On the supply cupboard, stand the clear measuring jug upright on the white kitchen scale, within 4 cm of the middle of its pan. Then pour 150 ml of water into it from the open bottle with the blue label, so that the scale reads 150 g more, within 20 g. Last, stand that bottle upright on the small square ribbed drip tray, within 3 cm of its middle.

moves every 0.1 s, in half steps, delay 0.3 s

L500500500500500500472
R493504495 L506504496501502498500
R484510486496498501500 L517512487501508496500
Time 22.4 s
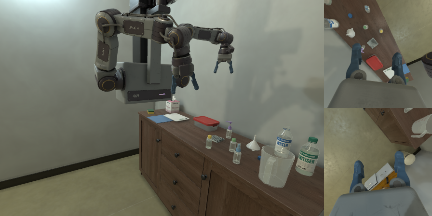C514 R519520401520595522598479501072e447460415 L583504482499598483404504528072e526451488

R464520470491498501500 L536524473505516491500e517506476
R443530452485496501500 L556536457507526488500
R427540437482496502500 L569546444509532482500
R417546429480494503500 L577554436510536478500
R414548428479496505500 L578560433511538476500
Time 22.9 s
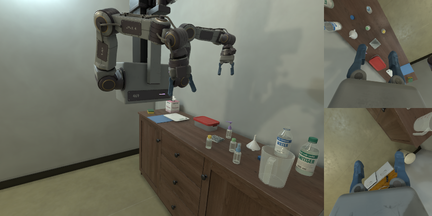C514 R513523396520596518598479504072e444459415 L589507478501599485407507536044e530452485

R412548427477496504500 L573564433510538478500
R412548425477494504500 L567566433510540478500
R412546425477494504500 L561568433510540478500
R412548425477494504500 L553572430511540476500
R412548425477496504500 L546576432511538476500
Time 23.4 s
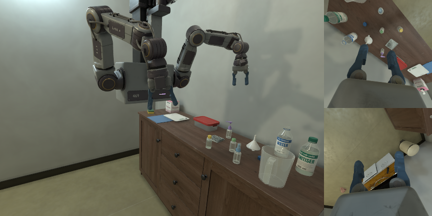C514 R494534380517598503598483510072e437457416 L605521463513599491423515562044e540460471

R412548425477496504500 L536582432511538476500e504564431
R412548425477496504500 L527586431509540476500
R412548425477494504500 L519590430508540477500
R412546425477494504500 L513594430510540478500
R412546425477494504500 L506596430510540478500
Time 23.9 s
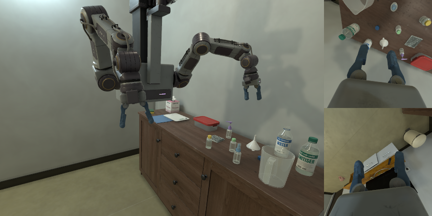C514 R475545363515598487598488517072e433459413 L615538448527596494448520583044e543473457

R412546425477496504500 L498600429511540476500e480562456
R410548425476496502500 L493602431510540478500e482550468
R412548425476496502500 L491604433510538478500e489542477
R414546428477496504500 L494600440507532481500e504542482
R417544429477496504500 L501594451505526485500e517538489
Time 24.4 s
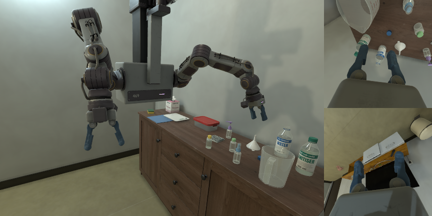C514 R455555347513595472597493523072e427464406 L617560432540591491479518596044e541486446

R430536440480496503500 L508574467504516489500e527532495
R446528455484496503500 L513554481
R468516471 L512530491
L507514498498502499500
hold
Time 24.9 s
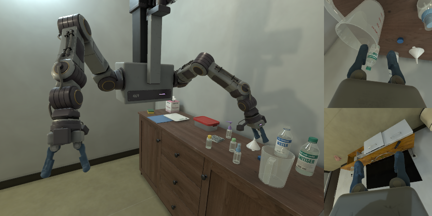C514 R438564333512590458596499527072e421471398 L617579423547588489498514599044e545495444

hold
L500500500
L500500500500500500487
R500500500 L502500501
L507502505e511496506
L515508505e522496510
L521516506e530504511
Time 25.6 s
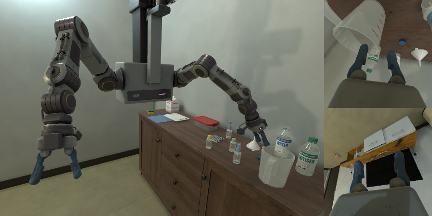C514 R436565331512589457596500527072e420473397 L618581422547587487499515599044e546496444

L523526502
L522534497
L520538497
L520536497500500500469
L517530495
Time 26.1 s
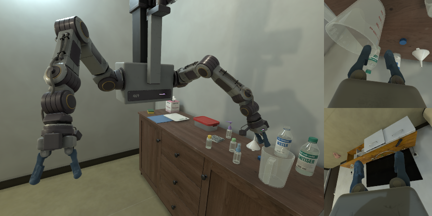C514 R436565331512589457596500527072e420473397 L622584423547588488498515599031e552498446

L512520496
L507512498
hold
hold
R500502500
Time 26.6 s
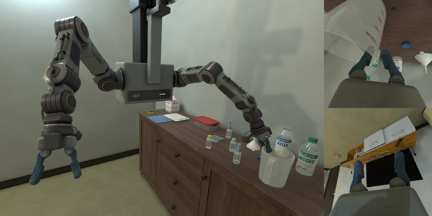C514 R436565331512589457596500527072e420473397 L626591422547588488499515599006e556504447

R502508501 L499494502
R504518499 L499484502
R509534499 L496462499500502500500
R513544498 L492442497500504500500
R513544498 L481434495498512499500
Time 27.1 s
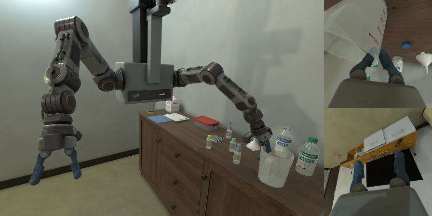C514 R436566331512589457596500527072e420473397 L626591422547587488499515599002e556503447

R509534499 L465436496500522500500
R504518499 L449448494500532500500
L439456493500538500500e463444508
L434462493500540500500e472440518
L433464492499540502500e481436527
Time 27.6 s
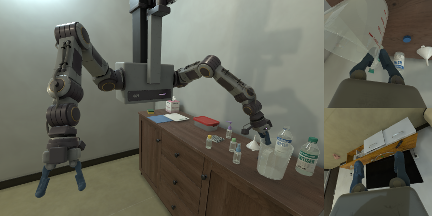C514 R439575331512589457596500527072e422479392 L622578422546587483508515599002e550492447

L433464492499542502500e486436533
L431464492499542502500e489438536
L431464492500542500500e488444538
L431464492500542500500e489446541
L431464492499542502500
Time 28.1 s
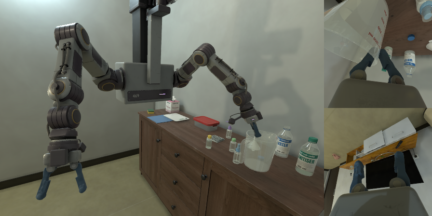C514 R439575331512589457596500527072e422478392 L607570421539587470538514592002e544478452

L431462492499542502500e486456538
L431464492499542502500e487458540
L431464492499542502500
L430464494499544502500
L430464494499542502500
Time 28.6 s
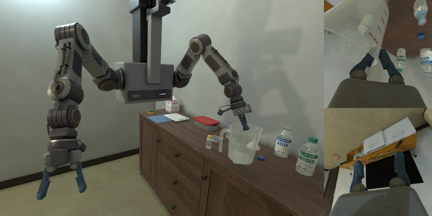C514 R439575331512589457596500527072e422478392 L592562419528587460565514575002e541467461

L432466494497542501500
L436468494499538502500
L451474495499530502500
L465482498499522502500
L480488497
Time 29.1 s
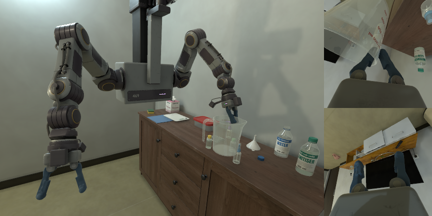C514 R439575331512589457596500527072e422478392 L576554418513587453585514551002e535461467

hold
L496498499500502500500
hold
hold
L500500500499500502500
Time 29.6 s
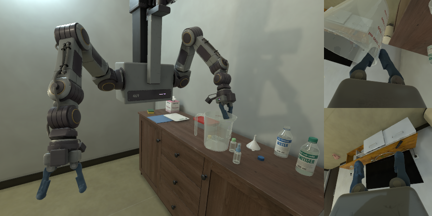C514 R439575331512589457596500527072e422478392 L570551417507587452591515540002e533460469

B500500503
B501501509
B503502517
L502498501 B504502524
B504503530
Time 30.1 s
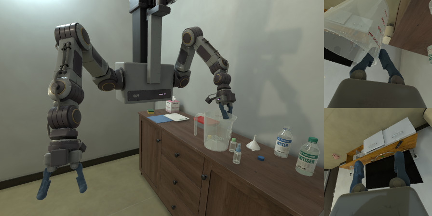C514 R440575330512589457596500528072e424478392 L571551418507587452590515540002e534460469

B505504536
B506504542
B506504548
R500500500 B507505553
B508506559
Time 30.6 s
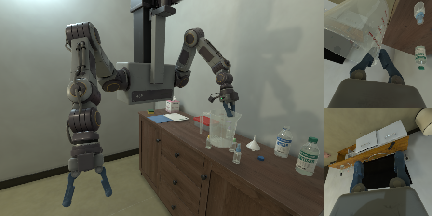C514 R462575326518589459592500540072e438478385 L581551430513587453585515551002e538460476

B509507564
B509507568
B510507571
B510507575
B510508578
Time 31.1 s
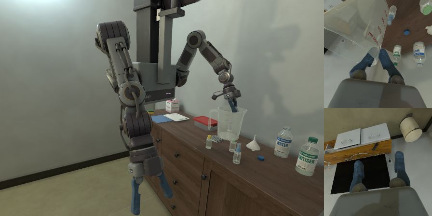C514 R503575326527589464580500559072e466479378 L596551454523587457571515569002e543460489

B511509581
B511509583
B511508584
B511508584
B512509585
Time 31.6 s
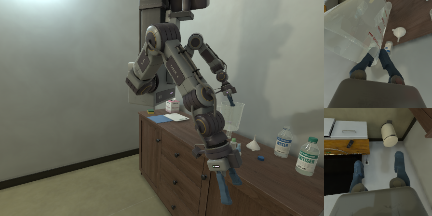C514 R555575340536589473559500580072e504479379 L606551489535587466548515587002e545460507

B512509585
B511509584
B511508582
B511508580
B510508578
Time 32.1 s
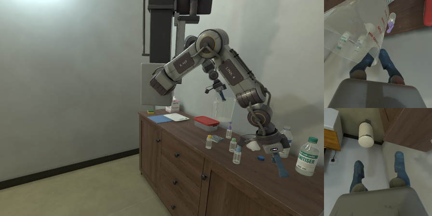C514 R604575371543589486531500595072e543479392 L605551528544587478518515597002e541460527

B510508575
B510507572
B509507568
B508506563
B508506558
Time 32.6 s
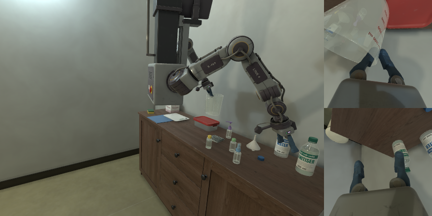C514 R637575411545589499502500600072e573479414 L593551562548587492489515598002e533460542

B507505553
B507505547
B506504541
B505503536
B504503530
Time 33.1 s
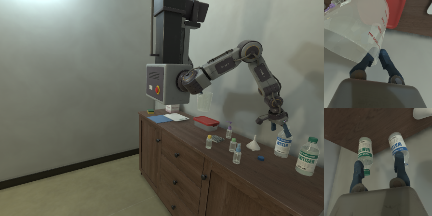C514 R653575446544589508481500598072e590479435 L578551584549587502469515594002e524460552

B503502522
B502502515
B501501509
hold
hold
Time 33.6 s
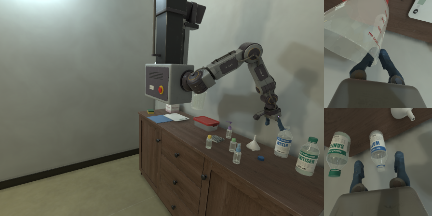C514 R658575463543589513471500596072e597478446 L570551594548587507459515590002e519460556

hold
hold
R503504499502500494500
R505510498504500489500
R510522497506500479500
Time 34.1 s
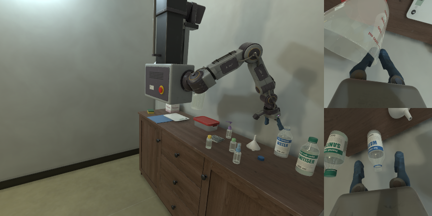C514 R659575464543589513471500596072e597478447 L569551594548587508459515590002e518460556

R516530497509502469500
R518536496511502464500
R519538494513502460500
R519538494513500458500
R517538494514500456500
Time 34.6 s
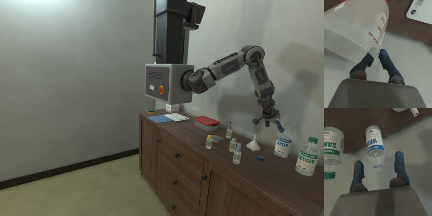C514 R661580464558580517471500596072e600483444 L569551594548587508459515590002e518460556

R517536494513502458500
R516534491513502460500
R514526492510502467500
R508518495508502477500
R505510498505500487500
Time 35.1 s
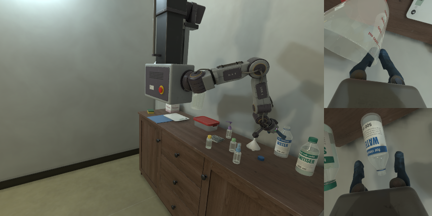C514 R666588463579556523472500596072e605499440 L569551594548587508459515590002e518460556

hold
hold
hold
R506502502
R513506505
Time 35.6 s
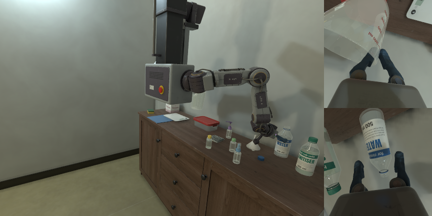C514 R667591462585547524473500596072e607505440 L569551594548587508459515590002e518460556

R526512510
R535518515
R539522514
R539522514
R538520512
R534518510
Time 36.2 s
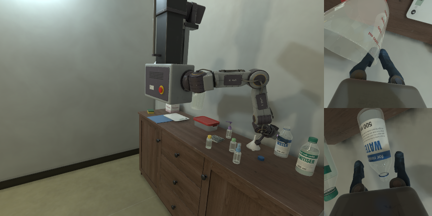C514 R672593464585547525472500596072e608510442 L569551594548587508459515590002e518460556

R527514508
R517510506
R509506503
hold
hold
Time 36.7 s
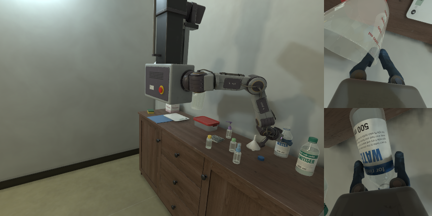C514 R679597466585547525472500596072e608516445 L569551594548587508459515590002e518460556

R500500500500500500460
R500500500500500500460
R500500500500500500460
hold
R500500500500500500460
R500500500500500500460
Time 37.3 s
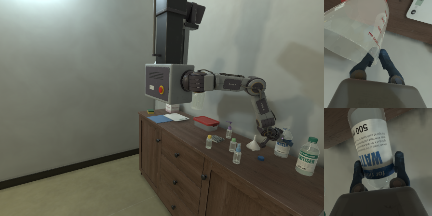C514 R680598466585547524472500596070e608516446 L569551594548587508459515590002e518460556

R500500500500500500490
R501500503500500500490
R501500503500500500490
hold
hold
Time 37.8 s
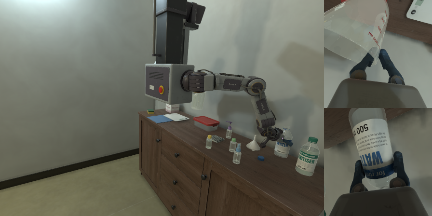C514 R680598466585547524473500596067e608516446 L569551594548587508459515590002e518460556

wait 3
R500492500
R500480500
R502452501
R502428501
R495408509500498500500
R480402518500496500500
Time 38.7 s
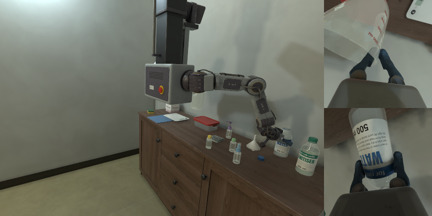C514 R680596466585547524473500596067e608513445 L569551594548587508459515590002e518460556

R460410539501492498500e478418479
R438426558501490498500
R422442574501486498500
R412450583500484500500
R411454587500482500500
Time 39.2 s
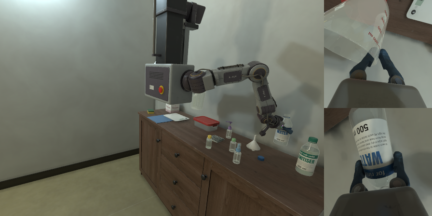C514 R675577470584547527470500595067e604494441 L569551594548587508459515590002e518460556

R409454586500482500500
R408454588501482498500
R407456585501482498500
R410456584500482500500e479464528
R416460578500484500500
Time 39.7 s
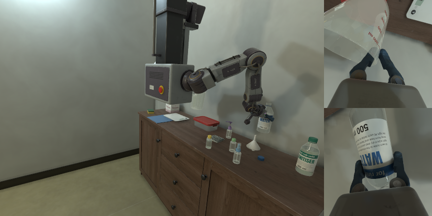C514 R655566489580547537458500591066e599482445 L569551594548587508459515590002e518460556

R434466563500486500500
R454476545
R474486525
R490492511501498498500
hold
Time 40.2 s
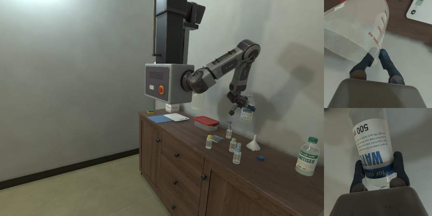C514 R637558505575547546448500585066e595475451 L569551594548587508459515590002e519460556

hold
hold
hold
B498505501
B495515504
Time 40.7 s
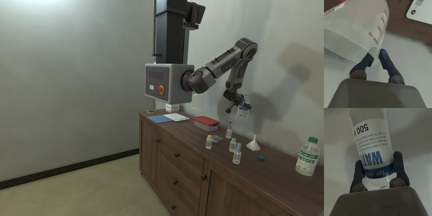C514 R635557507575547547447500585066e595474453 L569551594548587508459515590002e518460556

B492526506
B488536509
B485544511
B483551513
B481556514
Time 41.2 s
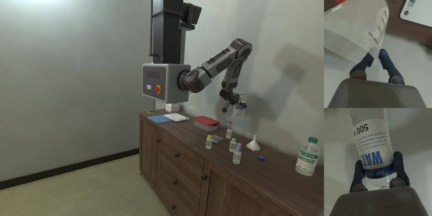C514 R627557516574547548445500584066e587474461 L560551602548587508457515589002e509460563

B479561515
B478563515
B479563515
R500498500 B479561515
B480558515
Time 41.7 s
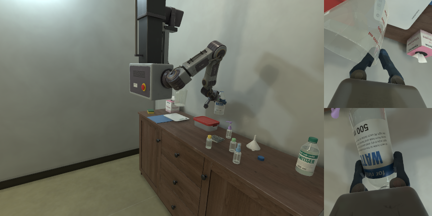C514 R600557543571547552441500581066e563474485 L528551625547587511453515587002e480460583

B482553514
B485546512
B487538509
B490529507
B494520505
